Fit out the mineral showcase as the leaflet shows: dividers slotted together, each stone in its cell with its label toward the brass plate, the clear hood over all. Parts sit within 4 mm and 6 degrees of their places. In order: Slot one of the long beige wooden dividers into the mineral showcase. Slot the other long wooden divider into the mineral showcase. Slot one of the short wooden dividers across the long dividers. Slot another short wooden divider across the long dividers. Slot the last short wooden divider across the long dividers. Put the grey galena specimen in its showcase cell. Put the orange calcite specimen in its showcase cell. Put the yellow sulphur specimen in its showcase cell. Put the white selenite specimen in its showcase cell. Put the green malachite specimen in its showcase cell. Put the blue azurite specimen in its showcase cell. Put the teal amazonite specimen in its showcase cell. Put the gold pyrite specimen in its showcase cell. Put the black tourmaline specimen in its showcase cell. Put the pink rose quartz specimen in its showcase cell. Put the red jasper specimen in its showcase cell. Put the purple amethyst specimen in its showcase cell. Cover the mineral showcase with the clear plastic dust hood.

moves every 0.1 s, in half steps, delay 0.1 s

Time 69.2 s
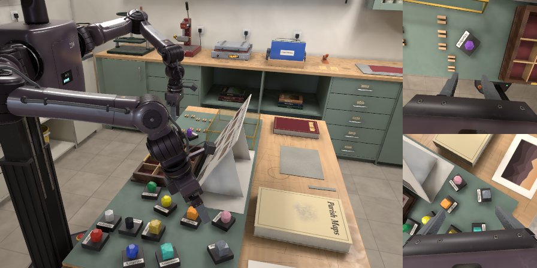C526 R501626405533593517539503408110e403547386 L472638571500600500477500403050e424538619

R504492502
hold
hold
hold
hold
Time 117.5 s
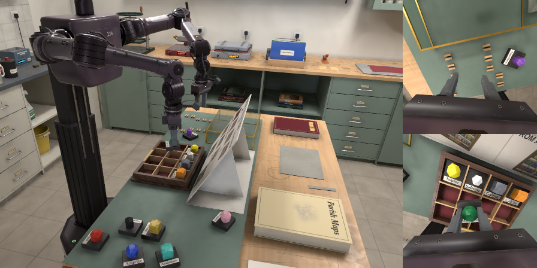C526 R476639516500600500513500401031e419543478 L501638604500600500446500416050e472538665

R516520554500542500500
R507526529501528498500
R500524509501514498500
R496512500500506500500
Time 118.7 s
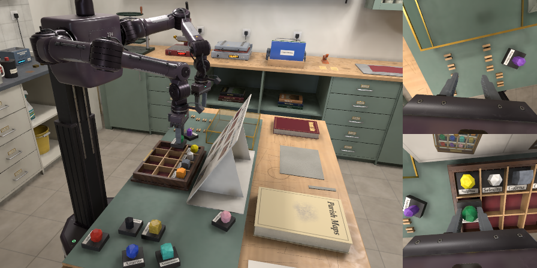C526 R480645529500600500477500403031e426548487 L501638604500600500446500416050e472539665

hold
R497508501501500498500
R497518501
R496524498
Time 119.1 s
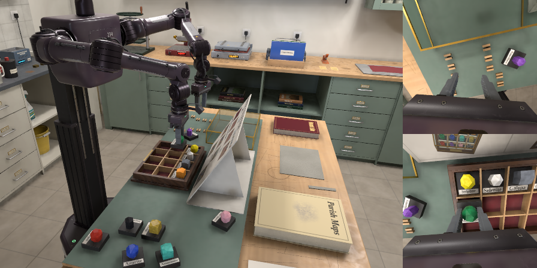C526 R480647529500600500477500403031e426549486 L501638604500600500446500416050e472539665

R498526499
R496526500
R496524500
R498516499
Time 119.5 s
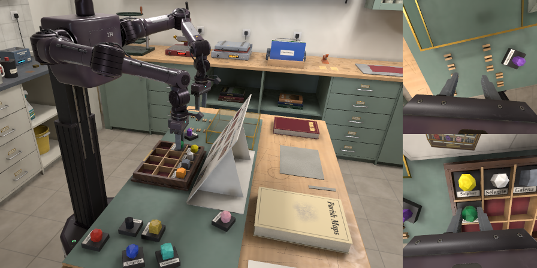C526 R480653529500600500477500403031e426552487 L501638604500600500446500416050e472539665

R498510499
hold
hold
R496502498500502500510
R496502498500502500506
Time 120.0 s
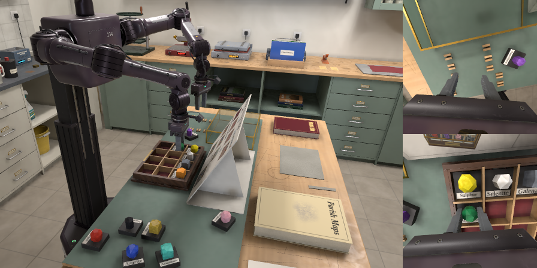C526 R480655529500600500477500403031e427554488 L501638604500600500446500416050e472539665

hold
hold
hold
hold
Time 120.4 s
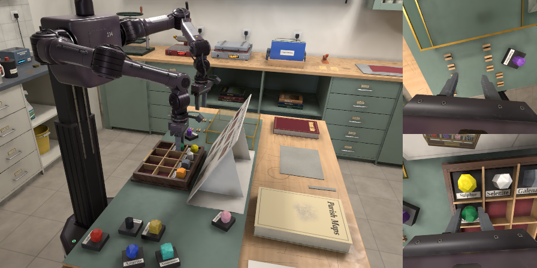C526 R480655529500600500476500403037e427554488 L501638604500600500446500416050e472539665

R496484498
R496462500e501476498
R495432497500492500513e496456491
R493402496502480501500e492438493
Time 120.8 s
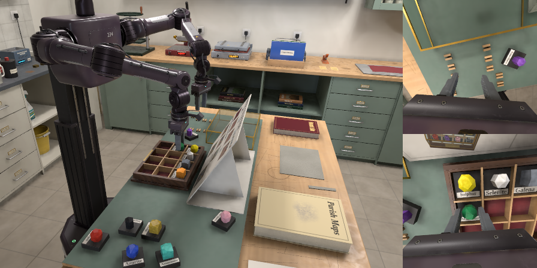C526 R480651529500600500476500403037e426552487 L501638604500600500446500416050e472539665

R486398476501472503500e483420489
R471416441500464504500e467426473
R460444410501460507500e455450457
R454474393501458507500e451470453
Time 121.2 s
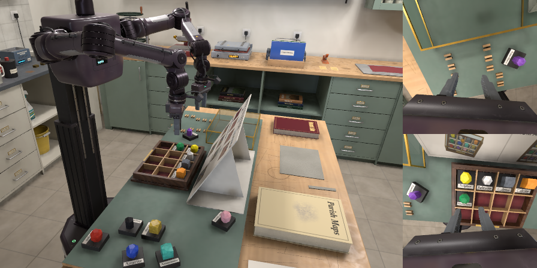C526 R477631523499600500497500400044e421536482 L501638605500600500446500416050e472538665

R450494386499458506500
R450504386499458506500
R451506389497458505500
R451508389498458504500
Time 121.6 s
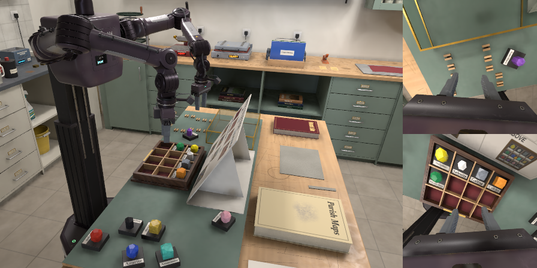C526 R467629498494600499529501404050e408531470 L501638604500600500446500416050e472538665

R451508389498458504500
R453508386495458504500
R453508386495456504500
R453508386495456504500
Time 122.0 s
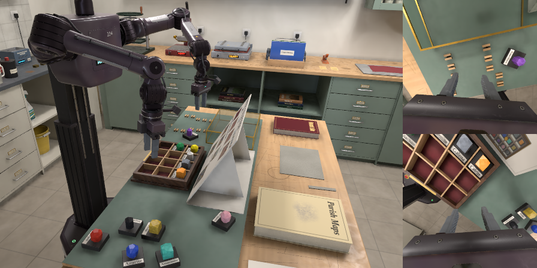C526 R457631473492600495558501419050e396530462 L501638604500600500446500416050e472538665

R452508387495458504500
R454508388496458503500e460522478
R454508388495458502500e457524479
R452510387494458503500e464526483
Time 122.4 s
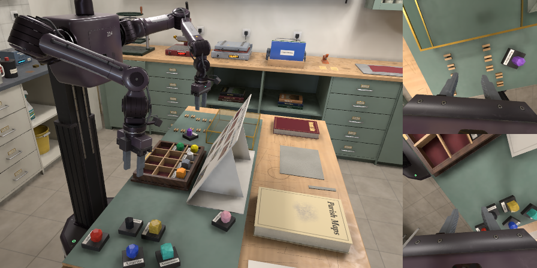C526 R448633447492599490581501442050e386532457 L501638604500600500446500416050e472538665

R456506388495456502500e466532484
R454508388495456502500e463536484
R454508388493458501500e467530489
R455508389493458501500e477528492
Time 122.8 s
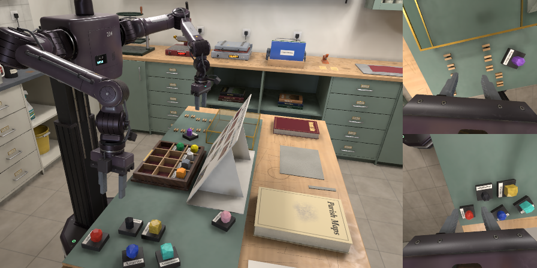C526 R438635421494598484596501472050e375539453 L501638604500600500446500416050e472538665

R462512402494460499500e488532493
R469520419496466500500e493534496
R478528445496474500500e501528498
R488528473496482500500e507520499
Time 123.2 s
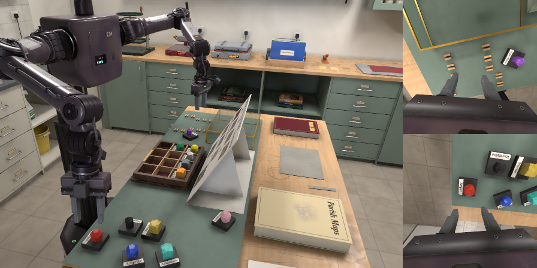C526 R429638399500598479600501501050e370545451 L501638604500600500446500416050e472538665

R495520493498490499500
R499506502498496499500
hold
hold
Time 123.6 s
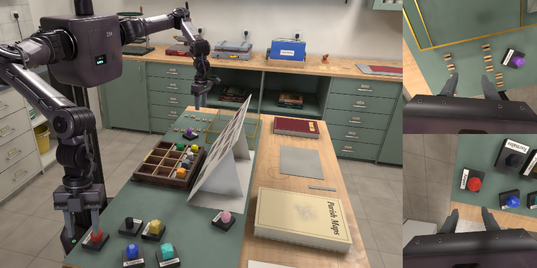C526 R427643394501597478600501510050e370548451 L501638604500600500446500416050e472538665

hold
R499498502
B500499501
B501494511
B502486528
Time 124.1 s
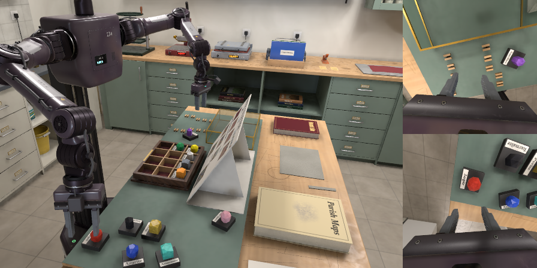C526 R428643394502597477600501510050e370548451 L501638604500600500446500416050e472538665

B503479543
B503475549
B503477544
B502484530
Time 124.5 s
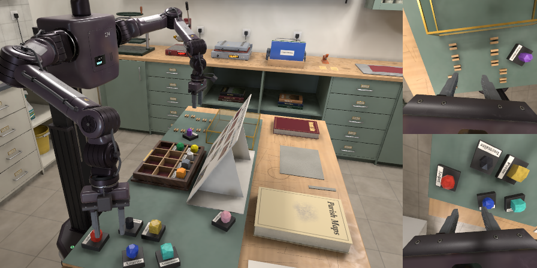C526 R447643395504597478598501521050e384548444 L496638611500600500456500410050e459538669

B501494512
hold
hold
hold
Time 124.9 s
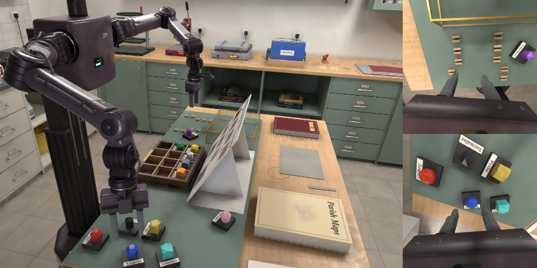C526 R456644394505597478596501526050e390548441 L493638614500600500461500408050e453538670

hold
hold
hold
hold
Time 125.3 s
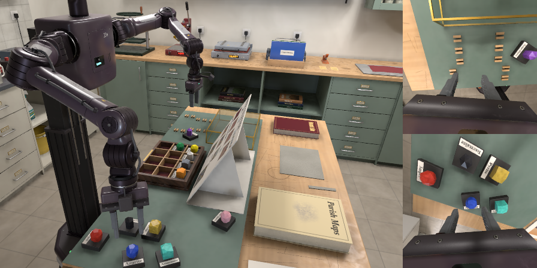C526 R456643395505597478596501527050e390548441 L493638614500600500461500408050e454538670

hold
R498498504
R503506504
R505516503501498498500
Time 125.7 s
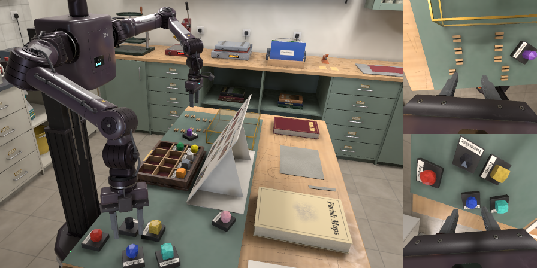C526 R456643395505597478596501527050e390548441 L493638614500600500461500408050e454538670

R504530500
R501542494
R500544491
R501538494
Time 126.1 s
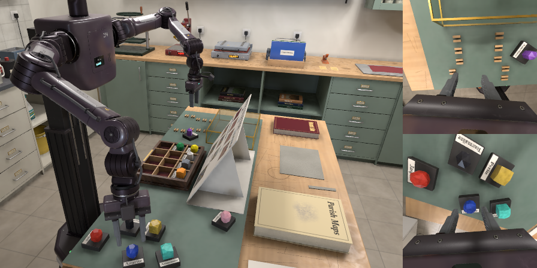C526 R457650394506598479596500527050e393551442 L493638614500600500461500408050e454538670

R499526497
R498512499
R499504502
hold
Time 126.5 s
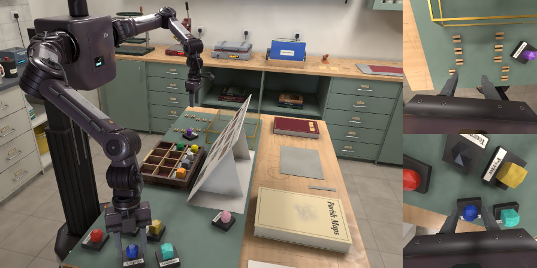C526 R458657393506598479596500527050e396555443 L493638614500600500461500408050e454538670

hold
R496496503498500499460
R496496503498500499460
R499496502500500500460
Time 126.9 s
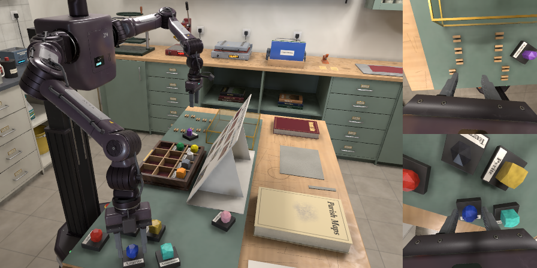C526 R458657393506597478596500527050e396555443 L493638614500600500461500408050e454538670

R499498502
R498498504500500500460
R498498504500500500469
hold
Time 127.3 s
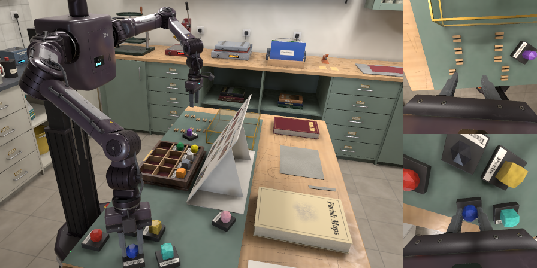C526 R458657393506597478596500527031e396555443 L493638614500600500461500408050e454538670

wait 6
R497498505
R498498508
hold
hold
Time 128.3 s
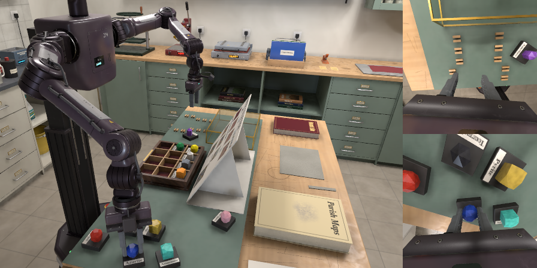C526 R458657393506597478596500527030e396555443 L493638614500600500461500408050e454538670

R498476504
R498452504500502500500
R498424512500518500500
R500412530500536500500
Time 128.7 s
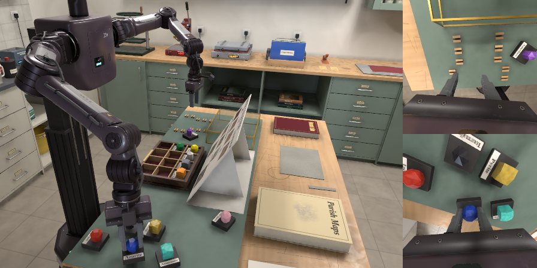C526 R458651394506597478597500525030e394553442 L493638614500600500461500408050e454538670

R507430563499546502500
R510458594499550502500e517480507
R515480611499550502500
R516492613500552500500
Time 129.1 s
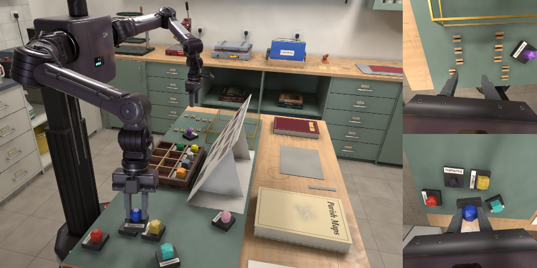C526 R460638409498597477600500490030e393547442 L493638614500600500461500408050e454538670

R516498613500552500500e547498519
R513498614502550501500e555482525
R513498614502550501500e560470532
R514496612500552500500e564474537
